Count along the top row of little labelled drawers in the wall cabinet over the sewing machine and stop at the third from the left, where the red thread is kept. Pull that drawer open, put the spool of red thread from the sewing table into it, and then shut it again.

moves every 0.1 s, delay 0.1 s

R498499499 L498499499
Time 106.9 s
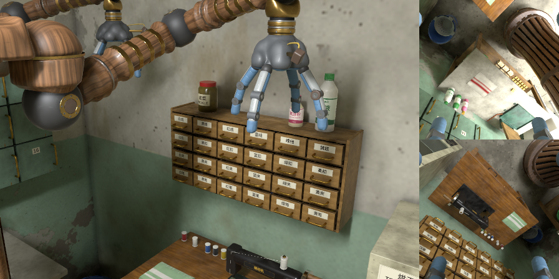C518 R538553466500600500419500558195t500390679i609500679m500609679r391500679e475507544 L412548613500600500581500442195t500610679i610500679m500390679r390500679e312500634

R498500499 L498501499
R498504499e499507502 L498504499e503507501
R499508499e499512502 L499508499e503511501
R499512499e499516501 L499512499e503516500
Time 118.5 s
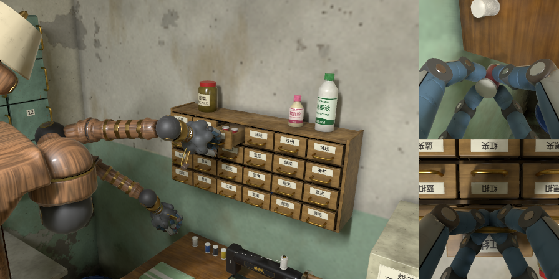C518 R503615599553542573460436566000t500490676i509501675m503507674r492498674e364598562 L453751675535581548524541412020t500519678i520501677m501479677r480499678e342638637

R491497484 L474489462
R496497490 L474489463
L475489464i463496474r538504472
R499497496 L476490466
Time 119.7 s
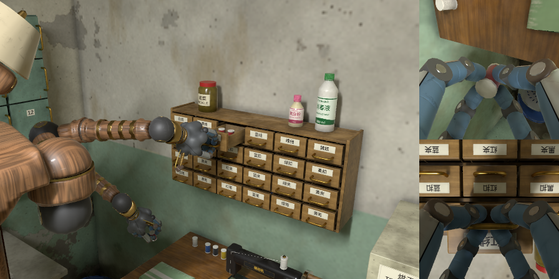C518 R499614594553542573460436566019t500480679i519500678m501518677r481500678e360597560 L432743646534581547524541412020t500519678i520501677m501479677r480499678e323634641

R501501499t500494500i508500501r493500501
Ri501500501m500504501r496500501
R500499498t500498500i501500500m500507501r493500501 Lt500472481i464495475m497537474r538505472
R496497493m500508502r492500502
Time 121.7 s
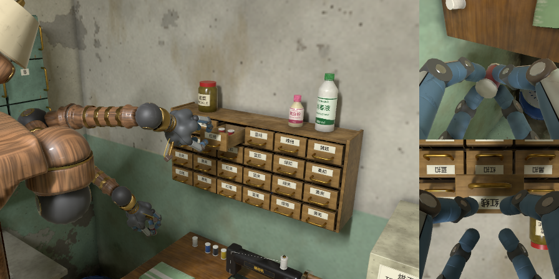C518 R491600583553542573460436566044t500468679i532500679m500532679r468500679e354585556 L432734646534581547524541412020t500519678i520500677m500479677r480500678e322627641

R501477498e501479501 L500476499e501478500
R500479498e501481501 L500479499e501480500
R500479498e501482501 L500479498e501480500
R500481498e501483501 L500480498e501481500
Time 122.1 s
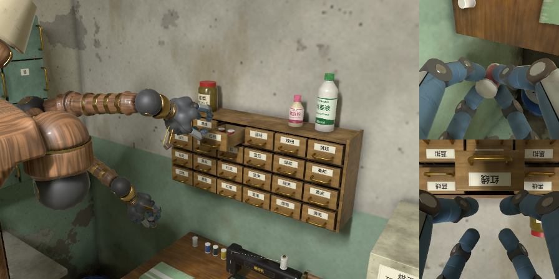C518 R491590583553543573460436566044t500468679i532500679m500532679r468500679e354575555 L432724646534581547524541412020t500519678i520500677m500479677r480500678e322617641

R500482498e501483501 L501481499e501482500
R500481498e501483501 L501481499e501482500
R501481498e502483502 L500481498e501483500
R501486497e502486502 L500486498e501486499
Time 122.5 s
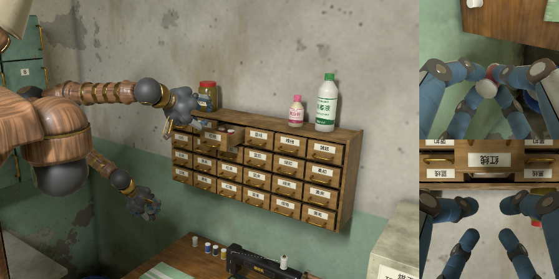C518 R491581583553543573460436566044t500468679i532500679m500532679r468500679e354567555 L432715646534581547524541412020t500519678i520500677m500479677r480500678e322608641

R500494497 Lt500472480i465495476e501493499
R500499498 L500498499
hold
hold
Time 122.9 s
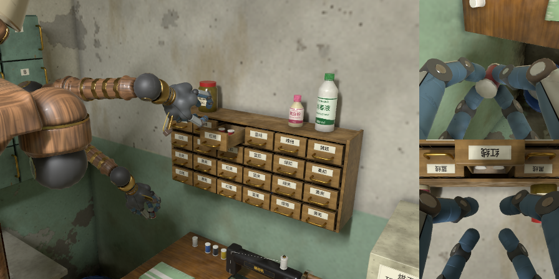C518 R491579583553543573460436566044t500468679i532500679m500532679r468500679e354563556 L432713646534581547524541412020t500519678i520500677m500479678r480500678e322604641

hold
R505498491 L503490496
R512498483499500501500 L506481493
R520499475 L510469490499500501500r539505470
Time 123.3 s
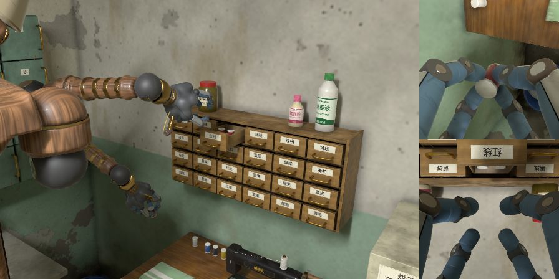C518 R493579581553543573460436566044t500468679i532500679m500532679r468500679e355562556 L433710646534581547524541412020t500519678i520500677m500479678r480500678e322604641

R526500467498500502500 L514459489498500502500
R531499462497500502500 L516453487498500502500
R533498459497500502500 L516450486498500502500
R532498458497500503500 L516449486497500502500
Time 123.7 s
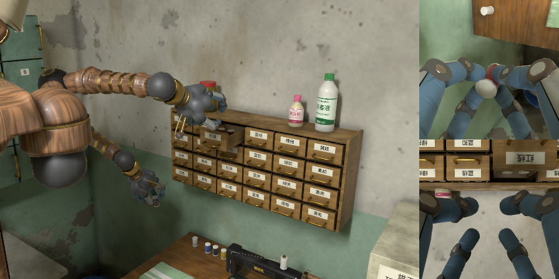C518 R505579567552547572462438568044t500468679i532500679m500532679r468500679e373554562 L439693641533583545523539411020t500519678i520500677m500479678r480500678e327593642

R531498458497500503500 L516449486497500502500
R532498459497500502500 L516449486498500502500
R532498459497500502500e563485500 L515449487498500502500
R532499458497500502500e563488497 L516449486497500502500
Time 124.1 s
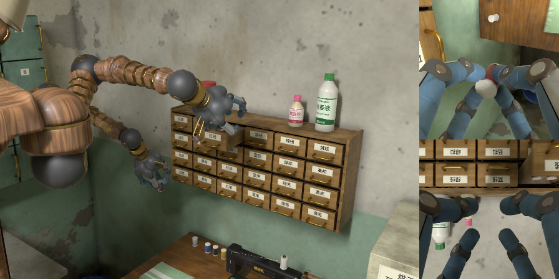C518 R519579550550552570464439571044t500468679i532500679m500532679r468500679e399542565 L446671635530586542522536409020t500519678i520500677m500479678r480500678e332578642

R533499458497500502500 L516449486497500502500
R533498459497500502500 L516449487498500502500
R532498459497500503500 L516449487498500502500
R531498459497501503500 L516449486498500502500
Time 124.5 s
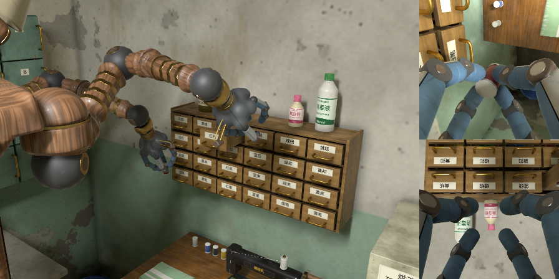C518 R534579532548556567466442573044t500468679i532500679m500532679r468500679e427535562 L453648630528588538521533408020t500519678i520500677m500479678r480500678e337564639

R531498459497501502500e552497483 L516449486498500502500
R531499459497500501500e551500481 L515450487498500502500
R531499460497500502500e548499478 L515450488497500502500
R531498460497501502500e544499476 L515450487
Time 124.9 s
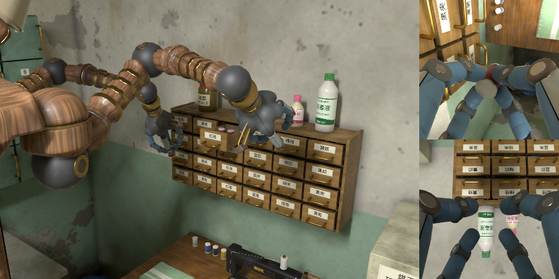C518 R548579514546561565467444576044t500468679i532500679m500532679r468500679e451532553 L460626624525590535520530407020t500519678i520500677m500479678r480500678e343552635

R530497460497501502500e542500475 L514449487498499502500
R529498460497500502500e541502474 L514449487498499502500e520486487
R530498460497500501500 L515449487498500501500i466495477r539506469e523499491
R530498460497501501500 L518453488497500502500e528500488
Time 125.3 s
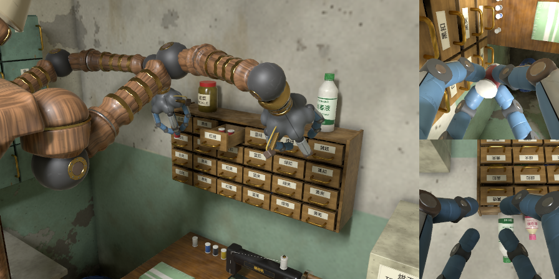C518 R563578497543566562469446578044t500468679i532500679m500532679r468500679e471530540 L467604618523592532520528406020t500519678i520500677m500479678r480500678e351543629

R529498462497501502500 L524459489497500502500e533493482
R527498464497501501500 L535474489498500502500e542496476
R524498468497501501500 L545489489499500502500
R518498476 L551497490499500501500
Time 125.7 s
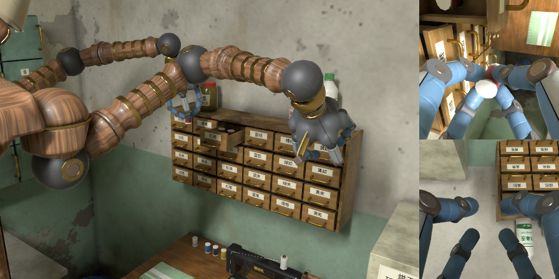C518 R576578480541570559471449581044t500468679i532500679m500532679r468500679e487531526 L481589613520594527518523405020t500519678i520500677m500479677r480500678e364541622

R510498485499500500500 L551500491498500501500
R502498493 L545503493498500501500
L540504495498500501500
L530512497496500503500
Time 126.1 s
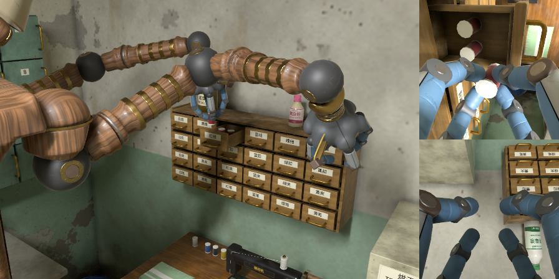C518 R581578474540571558472450582044t500468679i532500679m500532679r468500679e493532519 L504590609516596523518520404020t500519678i520500677m500479677r480500678e387544607

L516524499492500505500
L506529502492500505500
L501525503496500503500
L499518502498500501500
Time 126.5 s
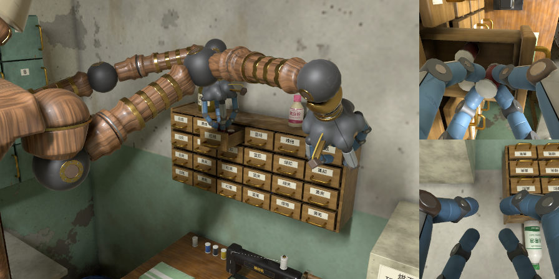C518 R581578475541571558472450582044t500468679i532500679m500532679r468500679e492532519 L511599609509599512516510402020t500519678i520500677m500479677r480500678e401551594

L498513502
L499510502
L500510503
L500508501
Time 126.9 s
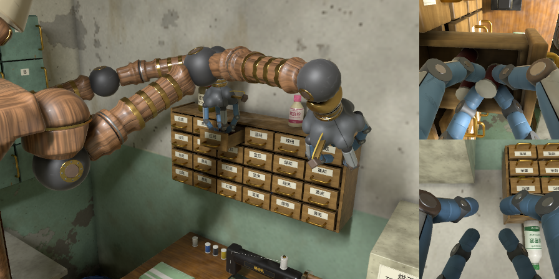C518 R581578475541571558472450582044t500468679i532500679m500532679r468500679e493532519 L512605610508599510516509402020t500519678i520500677m500479678r480500678e402555594

L499504500
hold
hold
hold
hold
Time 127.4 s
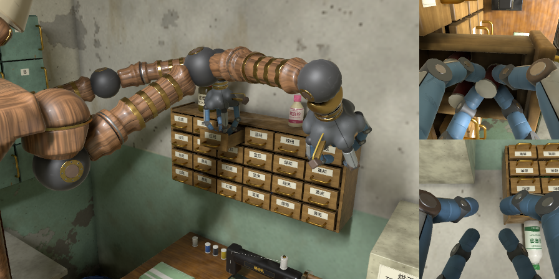C518 R581578475541571558472450582044t500468679i532500679m500532679r468500679e493532519 L512607611508599510516509402020t500519678i520500677m500479678r480500678e403556593

hold
R496498501
hold
R496498500
hold
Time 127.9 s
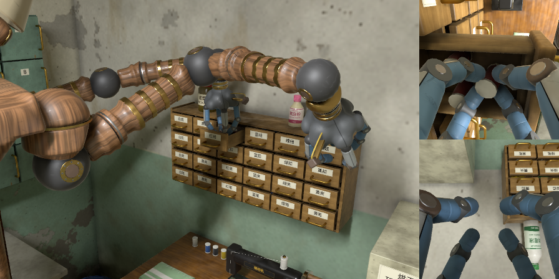C518 R580578475541571558472450582044t500468679i532500679m500532679r468500679e492532520 L512607611508599511516509402020t500519678i520500677m500479678r480500678e403556593

hold
Lt500476484i472497483m498531480r533503476
Lt500491495i489498495m499513494r514502493
Lt500501500i500499500m500500501r499500500
Lt500501500i501500500m500499500
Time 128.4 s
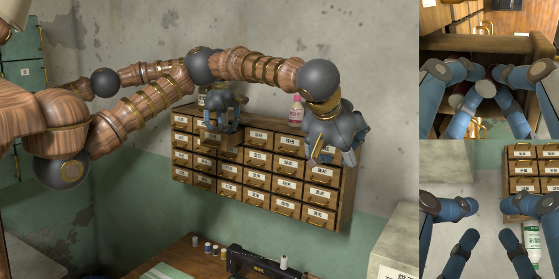C518 R580578475541571558472450582044t500468679i532500679m500532679r468500679e492532520 L512607611508599511516509402022t500520678i521500678m500478678r479499678e403556593

Lt500501499i501500499m500499499r498500499
Lt500502500i501500499m500499499
Lt500502500i501500499m499499499r497501500
Lm499499499r496502501
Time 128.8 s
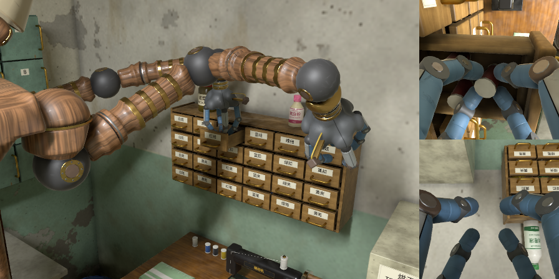C518 R580578475541571558472450582044t500468679i532500679m500532679r468500679e492532520 L513607611508599511516509402026t500522678i524500678m500476678r479498677e403556593

Lr495502501
L496494498m500501500
L496487498t500499500i501500501m500499501r496502502
L495479497502500498500t500496500i498500501m500502501r500501502
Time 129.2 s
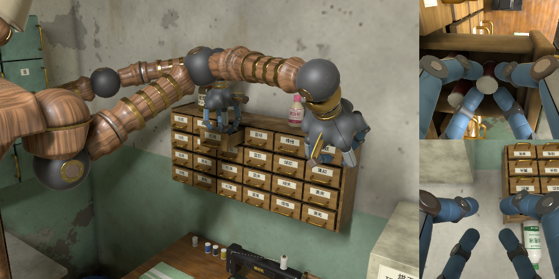C518 R580578475541571558472450582044t500468679i532500679m500532679r468500679e492532520 L512606611508599511516509402028t500523678i524500677m500476678r476499677e403556593

L494475496505500497500i498500501m500503501
L492477493507500495500t500496501i496500501r504500501
L490480490509499492500t500496500i496500500m500504500r505500500e482483517
L486486486511500492500t500496500i495500500m500505500r506500500
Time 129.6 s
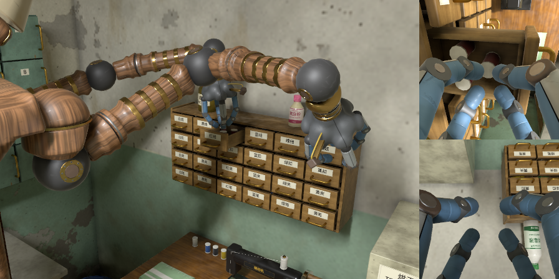C518 R580578475541571558472450582044t500468679i532500679m500532679r468500679e492532520 L511596608514597519517517403021t500519679i522500679m500478679r478500679e399550596

L482492479511500492500t500495500i495500500m500505500r506500499
L479496474510500492500t500496500i495500500m500505500r506500499
L476497470511500492500t500495500i495500500m500505500r506500500e483490512
L475500468512500491500t500495500i494500500m500505500r505500500e488499511
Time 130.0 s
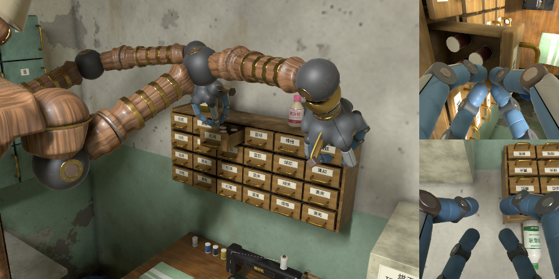C518 R580578475541571558472450582044t500468679i532500679m500532679r468500679e492532520 L504593600526590536521531407010t500513679i517500679m500484679r485500679e387541605

L480511473512500491500t500495500i494500500m500506500r505500500e493506509
L486522483512500491500t500495500i494500500m500506500r506500500e499507505
L493529494511500492500i493500499m500506499r507500499
L500529502509500494500t500496498i494500497m500505498r505500497
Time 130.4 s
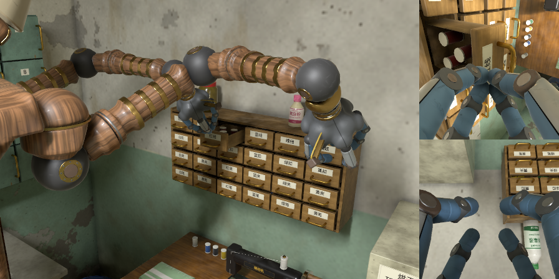C518 R580578475541571558472450582044t500468679i532500679m500532679r468500679e492532520 L497598590538576552526545415003t500510681i513500681m500488681r487499681e382541609

L507520512505500497500t500492496i490500495m500509495r509501495
L512508519502500499500
L514501523m500508496
L514499524
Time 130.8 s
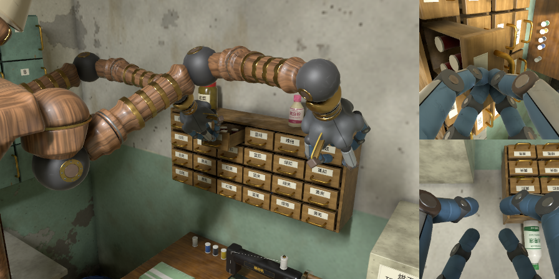C518 R580578475541571558472450582044t500468679i532500679m500532679r468500679e492532520 L502606596541571557528550418001t500509680i511499680m500489680r488499681e384544610

L515499524t500494497i492500496r509500496
L516499525500500499500t500494496
L516499525i493499496r508500496
L515499524
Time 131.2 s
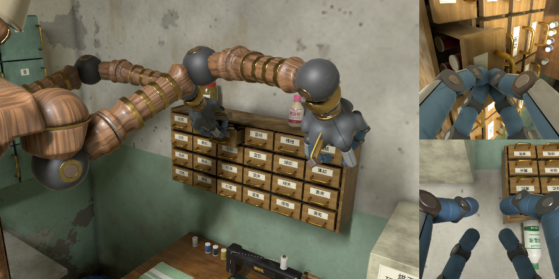C518 R580578475541571558472450582044t500468679i532500679m500532679r468500679e492532520 L510606607541571557528550418001t500509680i511500681m500489680r488499681e385547610

L514499523t500494497m501507496
L513499522r507499496
L511499517t500495497i493498496
L507499512i494498496
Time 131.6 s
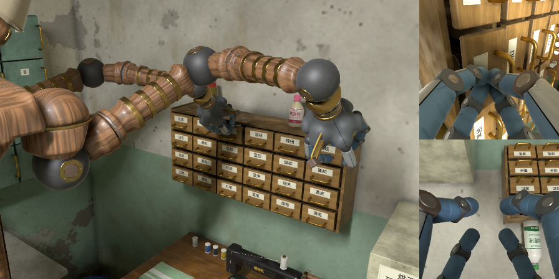C518 R580578475541571558472450582044t500468679i532500679m500532679r468500679e492532520 L517606617541571557528550418001t500510680i512500680m500489680r488499681e387550609

L502499506r507499496
hold
L500499503t500495497i495497497r507499496
hold
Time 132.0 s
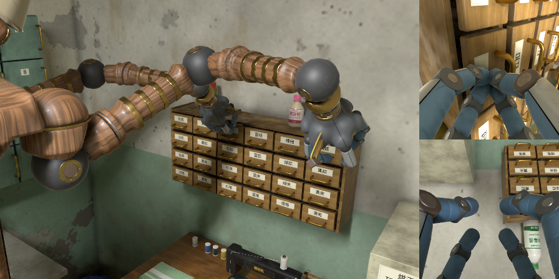C518 R580578474541571558472450582044t500468679i532500679m500532679r468500679e492532520 L518606618541571557528550418001t500510680i511500679m500489680r488500680e388551608

L499499502t500496497m502506497
L495496496i496496498
L489492488t500496497i497496498m502505497r506499496
L481487476t500504499i503497499m501498498r498500498
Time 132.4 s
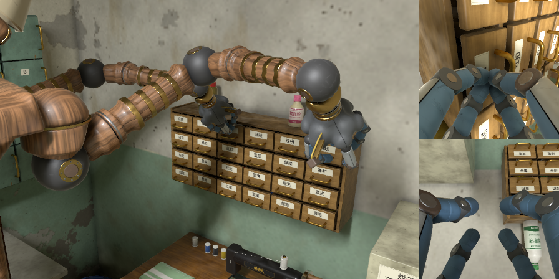C518 R580578475541571558472450582044t500468679i532500679m500532679r468500679e492532520 L517605618541571557529550418001t500510679i512499680m500489680r488499680e388550609

L473482466t500519501i517498500m501485500r484500500
L469479460t500525500i525498500m501475500r475500500e494487499
R497498498 L468480458t500522499i522500500m500478500e497497501
R498499500 L470481461t500511499i513501500m500487500r487500500e500504502
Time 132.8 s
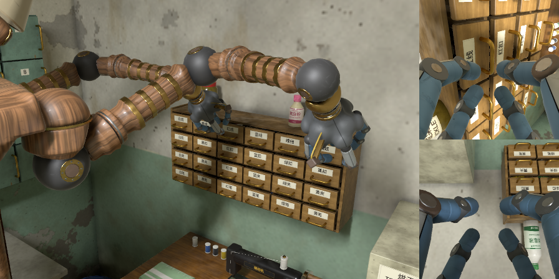C518 R580578475541571558472450582044t500468679i532500679m500532679r468500679e492532520 L506598603542570557528550418038t500530679i530497679m501472679r472499679e384543610

L474483466t500503500i504501500m499495500e501499499
L480488474i500501500m499499500r499500500
L486492482t500499500i499501500
L492495490t500499500i499501500r501500500
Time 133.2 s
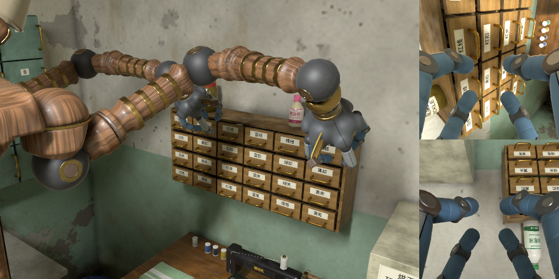C518 R580578475541571558472450582044t500468679i532500679m500532679r468500679e492532520 L497591590542571557529550418053t500537679i537498679m501464679r464500679e382542610

Li499501500
Lt500499500
hold
Lm500501500
Lt500499500i499501500r501500500
L497500500
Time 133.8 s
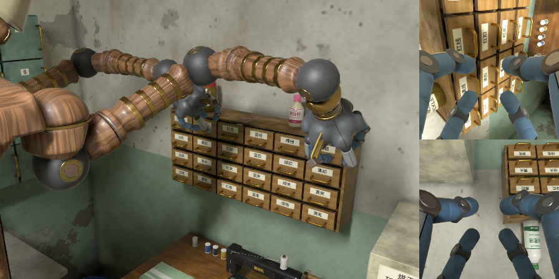C518 R580578475541571558472450582044t500468679i532500679m500532679r468500679e492532520 L496591588541571557529550418051t500535679i536499679m500465679r464500679e382541609

L496500500
hold
hold
hold
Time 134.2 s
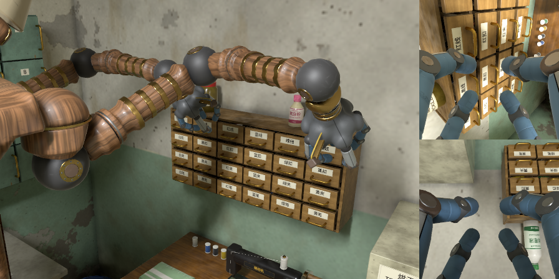C518 R580578475541571558472450582044t500468679i532500679m500532679r468500679e492532520 L496591588541571557529550418049t500535679i535500679m500465679r465500679e382541610

hold
hold
hold
hold
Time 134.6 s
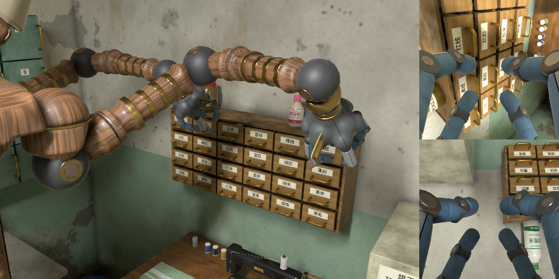C518 R580578475541571558472450582044t500468679i532500679m500532679r468500679e492532520 L496591588541571557528550418049t500535679i535500679m500465679r465500679e382541610

hold
hold
hold
hold
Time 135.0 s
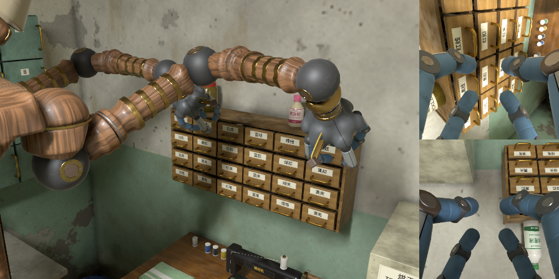C518 R580578475541571558472450582044t500468679i532500679m500532679r468500679e492532520 L496591588541571557528550418049t500535679i535500679m500465679r465500679e382541610

done
